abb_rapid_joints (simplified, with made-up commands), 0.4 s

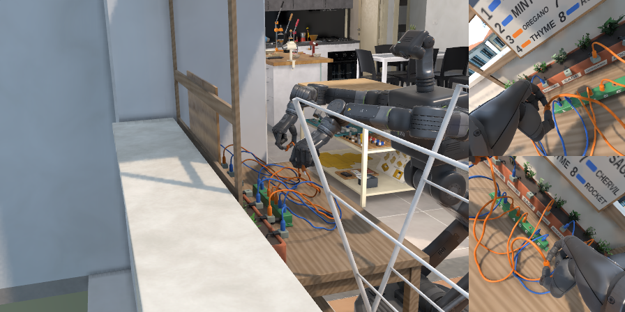R joints 101 51 -83 109 76 -73 47, 516 -173 154, -11 4 -99, 96 24 -10, 2, tips 17 34 106, 19 58 108, 6 45 63, -10 43 56, -22 41 51. L joints 112 39 -99 105 60 -75 83, 576 137 170, 11 -6 -99, -98 -17 -10, 2, tips 18 -34 107, 18 -58 108, 7 -45 63, -10 -43 56, -22 -41 51. Torso joints 218. Base. Camera 1185 1647 685, -23 -93 -27, -97 25 -4
T_ROB_R: MoveAbsJ [100.9,51.0,-83.5,108.7,76.0,-73.5,47.0], v10, fine, tool0;
T_ROB_R: g_MoveTo 2.5;
T_ROB_R: Set_thumb [17.1,34.1,106.1];
T_ROB_R: Set_index [18.6,58.1,108.3];
T_ROB_R: Set_middle [6.3,45.1,62.9];
T_ROB_R: Set_ring [-9.9,43.2,56.0];
T_ROB_R: Set_little [-21.6,41.4,51.1];
T_ROB_L: MoveAbsJ [111.7,38.7,-98.5,104.9,60.2,-74.7,82.6], v10, fine, tool0;
T_ROB_L: g_MoveTo 2.3;
T_ROB_L: Set_thumb [18.1,-34.1,106.7];
T_ROB_L: Set_index [18.3,-57.9,108.4];
T_ROB_L: Set_middle [6.7,-45.0,62.8];
T_ROB_L: Set_ring [-10.0,-42.9,55.7];
T_ROB_L: Set_little [-21.8,-41.4,50.6];
Set_torso [217.9];
Set_base [0.0,0.0,0.0];

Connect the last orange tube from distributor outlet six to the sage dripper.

T_ROB_R: MoveAbsJ [94.9,39.3,-79.8,89.0,84.5,-62.1,38.4], v300, fine, tool0;
T_ROB_R: g_MoveTo 0.0;
T_ROB_R: Set_thumb [20.1,56.1,92.1];
T_ROB_R: Set_index [22.8,37.1,92.3];
T_ROB_R: Set_middle [6.4,44.4,62.6];
T_ROB_R: Set_ring [-10.2,42.8,55.5];
T_ROB_R: Set_little [-21.1,41.3,51.8];
T_ROB_L: MoveAbsJ [105.5,32.1,-94.7,86.3,61.2,-60.4,83.4], v300, fine, tool0;
T_ROB_L: g_MoveTo 0.0;
T_ROB_L: Set_thumb [21.1,-56.1,92.5];
T_ROB_L: Set_index [23.2,-37.1,93.2];
T_ROB_L: Set_middle [6.7,-45.0,62.9];
T_ROB_L: Set_ring [-10.1,-43.2,55.5];
T_ROB_L: Set_little [-21.4,-41.4,50.7];
Set_torso [218.9];
Set_base [0.1,-0.1,0.0];
